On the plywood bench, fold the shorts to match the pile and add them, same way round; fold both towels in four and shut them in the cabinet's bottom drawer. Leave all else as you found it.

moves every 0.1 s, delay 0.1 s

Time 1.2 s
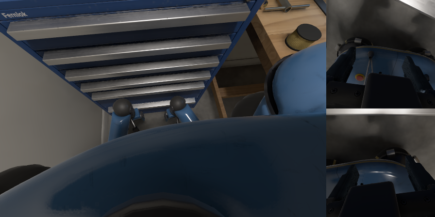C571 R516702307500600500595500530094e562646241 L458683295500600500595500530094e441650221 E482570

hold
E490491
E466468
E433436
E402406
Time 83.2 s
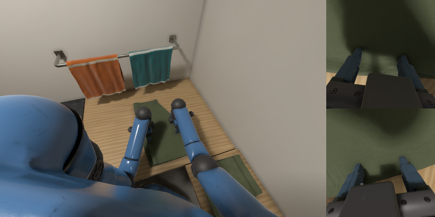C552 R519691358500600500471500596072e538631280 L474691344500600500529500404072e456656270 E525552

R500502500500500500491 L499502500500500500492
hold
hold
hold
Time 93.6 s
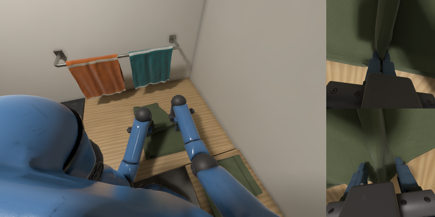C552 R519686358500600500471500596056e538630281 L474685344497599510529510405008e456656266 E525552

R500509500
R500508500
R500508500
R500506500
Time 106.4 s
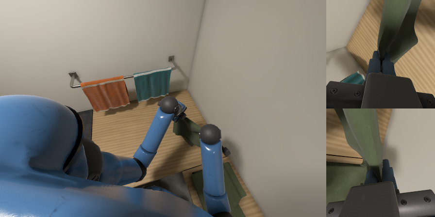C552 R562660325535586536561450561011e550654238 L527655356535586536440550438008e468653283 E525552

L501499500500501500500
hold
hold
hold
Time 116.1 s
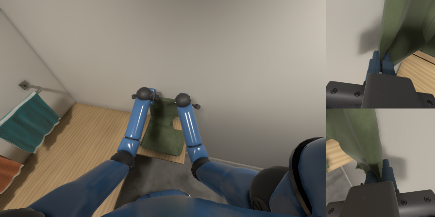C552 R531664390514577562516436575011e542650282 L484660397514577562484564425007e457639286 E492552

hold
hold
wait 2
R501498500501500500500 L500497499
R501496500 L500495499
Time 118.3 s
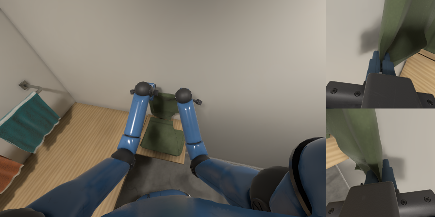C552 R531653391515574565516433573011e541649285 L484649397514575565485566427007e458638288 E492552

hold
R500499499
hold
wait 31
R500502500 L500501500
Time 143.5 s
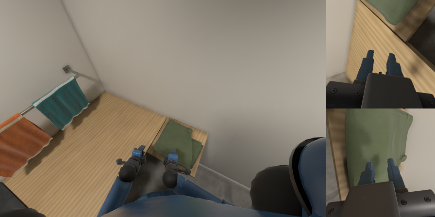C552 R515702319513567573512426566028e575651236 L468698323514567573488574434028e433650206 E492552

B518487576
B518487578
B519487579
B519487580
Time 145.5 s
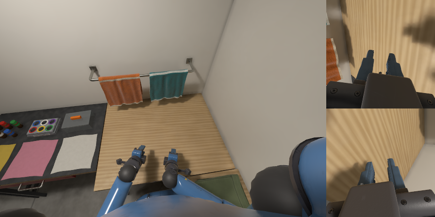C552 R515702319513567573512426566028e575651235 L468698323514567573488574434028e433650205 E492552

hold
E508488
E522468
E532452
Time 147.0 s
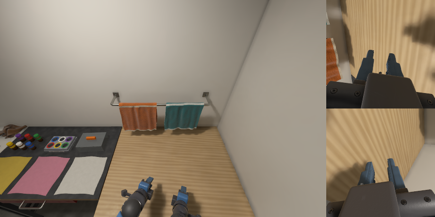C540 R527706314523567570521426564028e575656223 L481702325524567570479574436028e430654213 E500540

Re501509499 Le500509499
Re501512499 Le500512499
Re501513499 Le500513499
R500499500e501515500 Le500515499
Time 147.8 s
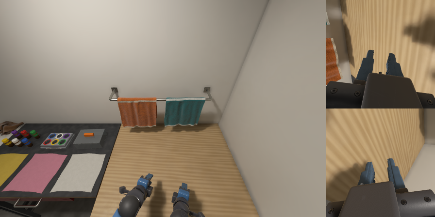C540 R527694314523567570521426564028e576654222 L481690325524567570479574436028e430653212 E500540

Re499521501 Le501521502
Re498521502 Le501521503
Re498521502 Le502521503
Re497521502 Le502521504
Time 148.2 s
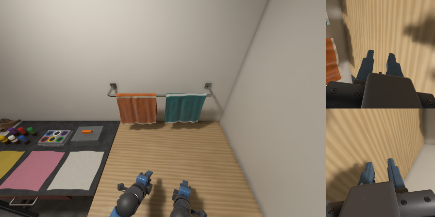C540 R527685314523567570521426564028e575654223 L481681325524567570479574436028e430653213 E500540

Re497521503 Le502522504
R500500500e496521503 Le503522505
Re496519503 L500500500e503520505
Re497516503 Le502516504
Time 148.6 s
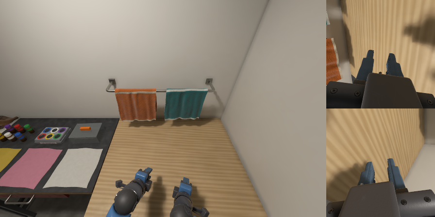C540 R527676314523567570521426564028e574655224 L481672325524567570479574436028e431654215 E500540

Re497512502 Le502513504
R500501500e497510502 L500501500e502510503
Re498507501 Le501507502
hold
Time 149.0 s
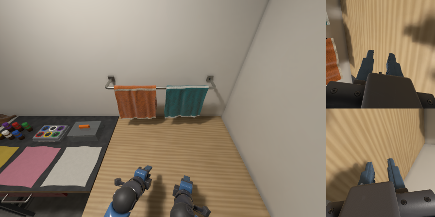C540 R527671314523567570521426564028e573656225 L481667325524567570479574436028e432656217 E500540

hold
hold
hold
R496497506501499500500 L495498504501499500500
R491493513502498500503 L490495510502498500503
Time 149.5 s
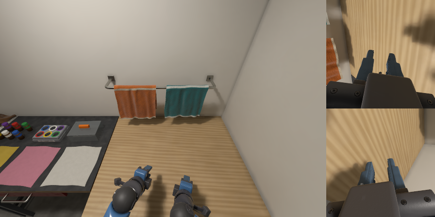C540 R527671314523567571521426564028e573657225 L480667325524567570479574436028e432656217 E500540

R485489520503497499500 L483491517503497499500
R479485527505496499504 L477488523505496499504
R476482533506496499500 L473485528506495499500
R475480536506495499500 L471483530506495499500
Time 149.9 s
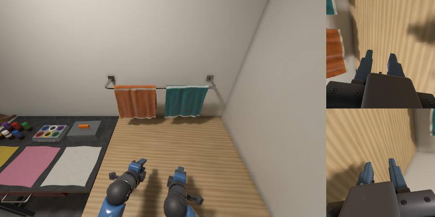C540 R519665324520562576517422560032e565659230 L472663333521562575483578440032e437657218 E500540

R475479537507494499500 L471482531506495499500
R475478537507494499504 L472481532507494499504
R477478537506495499500 L474480532507494499500
R477478537506495499500 L475480532506494499500
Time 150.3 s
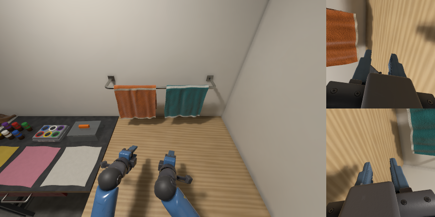C540 R508656341515554583511416553036e552660241 L460654347516554583490584447036e443659227 E500540

R478477538507495499500 L476480532506494499500
R479477538507494499504 L478480532507494499504
R481477537507494499500 L479479533507494499500
R482476537508495499500 L481478533507495500500
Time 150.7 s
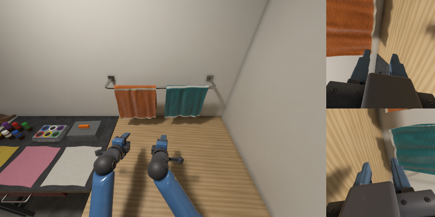C540 R499646358509546589505411545040e541659253 L449645362509545589496589455040e445660240 E500540

R483476538509497499500 L482477533509496500500
R484475538510497499504 L483476534511497500504
R484474538511497500500 L483475535511498500500
R485474538511498500500 L485474534510498499500
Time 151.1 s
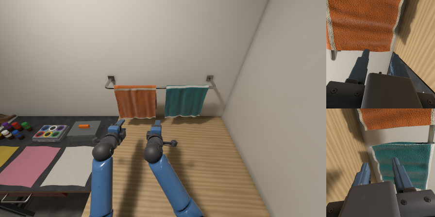C540 R491634375505533594501405533044e533655264 L441635377504532595498595468044e444659253 E500540

R485474539511498500500 L485474534511498500500
R486474539511498500503 L486474535511498500504
R487474539510498500500 L487473536510498500500
R488474538510497500500 L488472535510498500500
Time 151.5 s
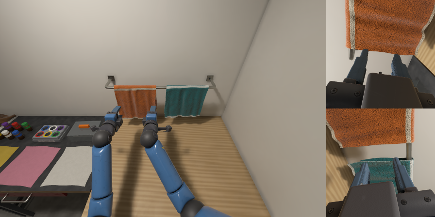C540 R485623393502517599500401517047e527649276 L434623394502517599499599483048e442657267 E500540

R489475535510497500500 L490474532510498500500
R491478531509498500503 L492477528509498500500
R494483523507499500500 L495482521507498499500
R496489514504499500500 L497488514504499499503
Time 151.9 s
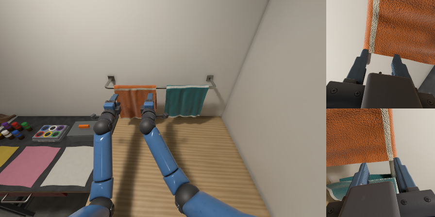C540 R480612408499503600500400503050e522641287 L430612407499503600500600497048e440652279 E500540

R498495506502499500500 L499494506502500500500
R500498501 L500497501
hold
L500500499500500500503
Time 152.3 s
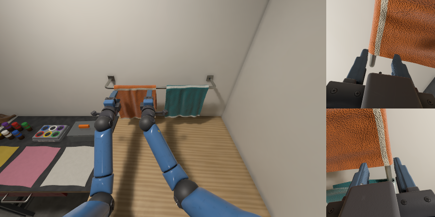C540 R480610411498500600499400500050e521639290 L430610410498500600500600500051e440650283 E500540

R500500500
L500500500
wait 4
R500500501 L500499501
R500499503 L500499503
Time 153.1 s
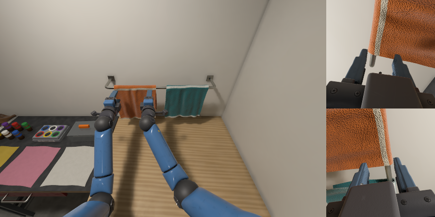C540 R480610411498500600499400500050e521639290 L430610410498500600500600500051e440650283 E500540

R500498505 L500498505
R501498506 L501498506
R501497507 L501498507
R500497508 L500497508
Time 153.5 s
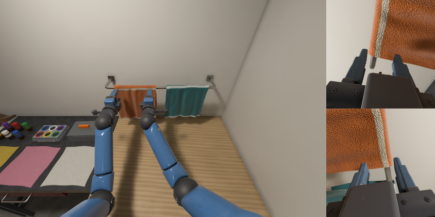C540 R480610414498500600499400500050e521638291 L430610413498500600500600500051e440649284 E500540

R500498509 L500497509
R500498509 L500499509
R500498508 L500498508
R500499508 L500499508
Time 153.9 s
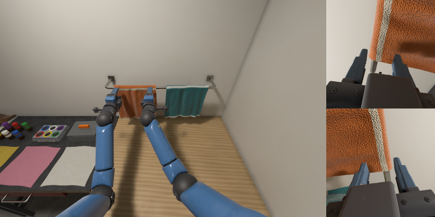C540 R480609418498500600500400500050e520635294 L430609417498500600500600500051e439647288 E500540

R500499508 L500499508
R500498508 L500499508
R500499509 L500499509
R500500509 L499500509
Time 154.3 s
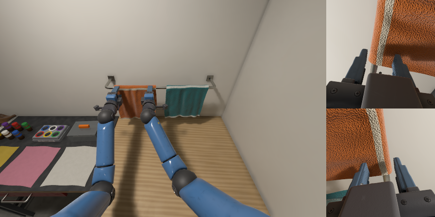C540 R480608422498500600499400500050e520633297 L430608421498500600500600500051e439645291 E500540

R500500510 L499499509
R500500510 L500500510
R499500508 L500500509
R500501507 L500500507
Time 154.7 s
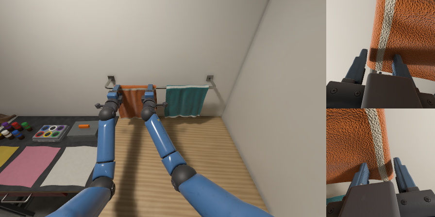C540 R480608426498500600499400500050e519630300 L430609425498500600500600500051e439643294 E500540

R500504505 L500504505
R500506503 L500506503
R500505503 L500505503500500500497
R500504504500500500497 L500504503500500500508
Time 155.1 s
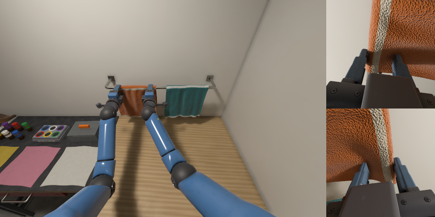C540 R479610428498500600500400500051e519628301 L430610427498500600500600500051e439642296 E500540

R500503505500500500509 L500503504
R500503505 L500503505
L500504505
hold
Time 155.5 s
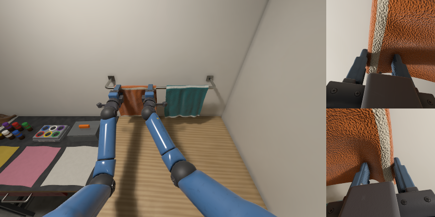C540 R479610430498499600500400499049e518627303 L429610429498499600500600501050e439641297 E500540

R500503502 L500504502
hold
hold
hold
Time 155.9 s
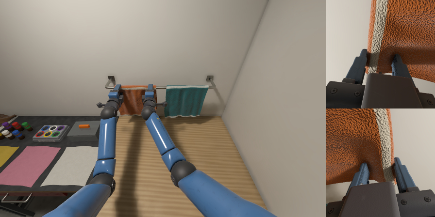C540 R479610430498499600500400499050e519627303 L429610429498499600500600501050e439641297 E500540

hold
hold
hold
hold
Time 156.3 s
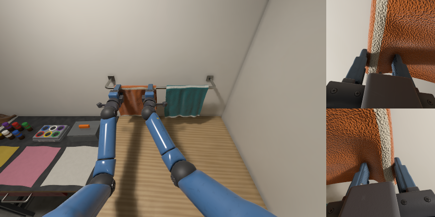C540 R479610430498499600500400499050e519627303 L429610429498499600500600501050e439641297 E500540

hold
hold
R500502502499500500497 L500502502499500500497
R500500503 L500501503
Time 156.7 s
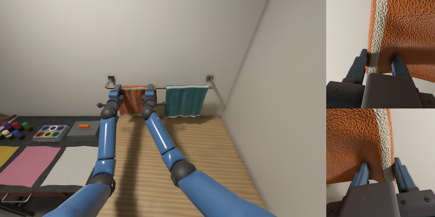C540 R479610430498499600500400499050e519627303 L429610429498499600500600501050e439641297 E500540

R500499503 L500500502
R500498502499500500497 L500498501499500500497
R500497501499500500497 L500498501499500500497
R500496500 L500497501
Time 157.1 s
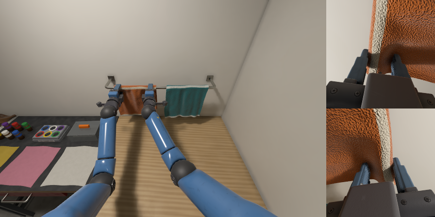C540 R479609430498500600500400500045e518626303 L429609429498500600500600500045e439641297 E500540

R500497500500500500497 L500497500500500500497
R500497500 L500496500
R500496500500500500497 L500496500500500500497
R500495500 L500496499
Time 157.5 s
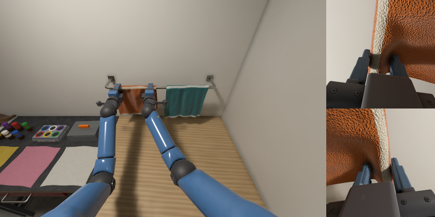C540 R479608430498500600500400500039e518626303 L430608429498500600500600500039e439640298 E500540

R500497499500500500497 L500497499500500500497
hold
R500500500500500500497 L500499500500500500497
hold
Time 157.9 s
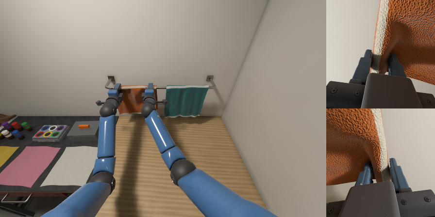C540 R479607430498500600500400500033e518626303 L430607429498500600500600500033e439640298 E500540

R500499500501500500497 L500500500500500500497
L500499500
R500499499500500500497 L500499500500500500497
hold
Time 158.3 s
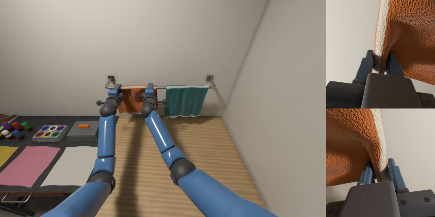C540 R479607430498500600500400500027e518626303 L429607429498500600500600500027e439640298 E500540

R500500500500500500497 L500500499500500500497
hold
R500499500500500500497 L500500500500500500497
hold
R500499500500500500497 L500500500500500500497
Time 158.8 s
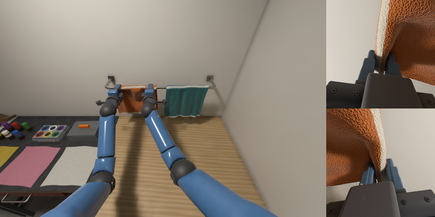C540 R479607430498500600500400500024e518626303 L429607429498500600500600500024e439640298 E500540

hold
L500500500500500500497
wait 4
R500499498 L500500498
R500499497 L500500497
R500499495500500500497 L500500495
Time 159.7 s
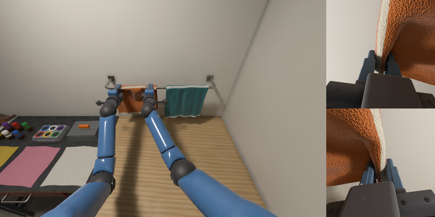C540 R479607430498500600500400500024e518626303 L430607429498500600500600500023e439640298 E500540

R500499494 L500500494
R500499493 L500500493
R500499493 L500500493
R500499494 L500500493
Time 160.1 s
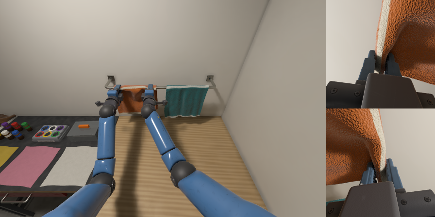C540 R479607428498500600500400500024e518627302 L430607427498500600500600500023e439641296 E500540

R500499494 L500500494499500500497
R500499495500500500497 L500500495499500500497
R500499495 L500500496500500500497
R500500496501500500497 L500500496500500500497
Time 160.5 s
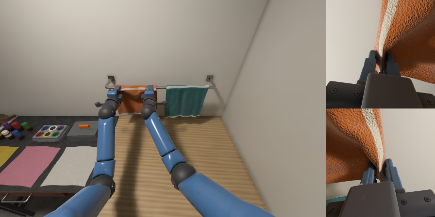C540 R479607426498500600500400500022e519628301 L430607425498500600500600500020e439642295 E500540

R500500497501500500497 L500500497500500500497
R501500497500500500497 L500500497
R501500497500500500497 L500500497500500500497
R500500497500500500497 L500499497
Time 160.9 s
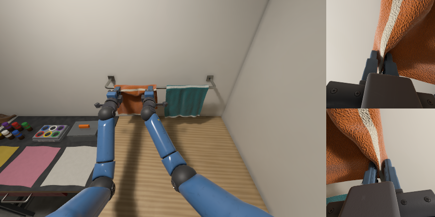C540 R480607425498500600500400500017e519630300 L430607424498500600500600500013e439643294 E500540

R500500497500500500497 L500499496500500500497
R500499496500500500497 L500499496
R500499495500500500497 L500499495500500500497
R500500494500500500497 L500500494
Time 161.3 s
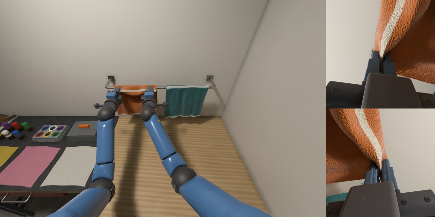C540 R480607423498500600500400500011e519631299 L430607422498500600500600500008e439644293 E500540

R500500493 L500500493
R500499492500500500497 L501499493
R500499492 L501499493
L500499495
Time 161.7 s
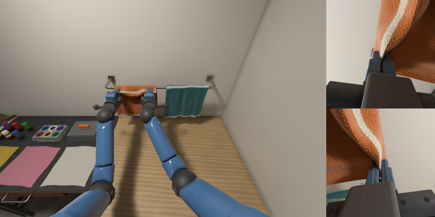C540 R480607420498500600500400500008e520633297 L430607419498501600500600499008e439645291 E500540

hold
hold
hold
hold
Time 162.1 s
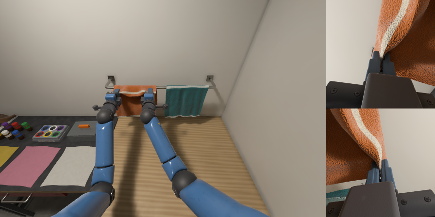C540 R480607419498500600500400500008e520633296 L430607418498500600500600500008e439646290 E500540

hold
hold
hold
hold
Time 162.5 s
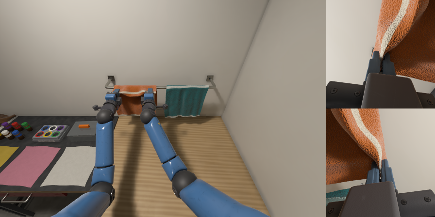C540 R480607419498500600500400500008e520634296 L430607418498500600500600500008e439646290 E500540

hold
hold
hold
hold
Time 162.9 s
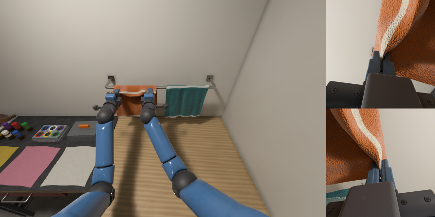C540 R480607419498500600500400500008e520633296 L430607418498500600500600500008e439646290 E500540

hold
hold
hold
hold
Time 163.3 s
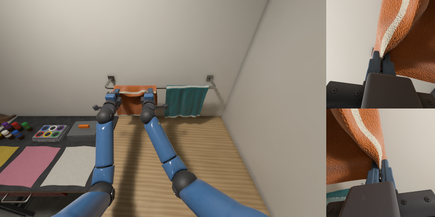C540 R480607419498500600500400500008e520633296 L430607418498500600500600500008e439646290 E500540

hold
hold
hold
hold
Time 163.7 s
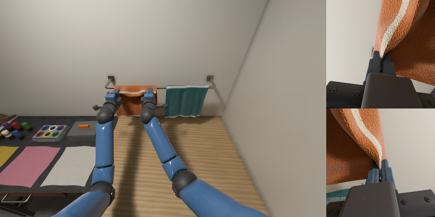C540 R480607419498500600500400500008e520634296 L430607418498500600500600500008e439646290 E500540

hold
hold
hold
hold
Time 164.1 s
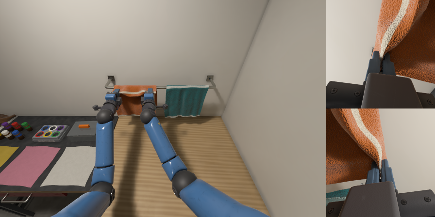C540 R480607419498500600500400500008e520634296 L430607418498500600500600500008e439646290 E500540

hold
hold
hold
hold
